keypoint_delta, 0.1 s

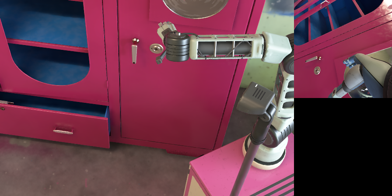R 113 1251 1225, 23 86 46, -51 -29 81, 81, tips 13 -10 103, 18 89 104, 3 90 105, -11 90 102, -24 88 86. Camera 2444, 2 80 60, 100 -3 0

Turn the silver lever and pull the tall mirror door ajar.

R448581540530471550501466526i500500500r500500500
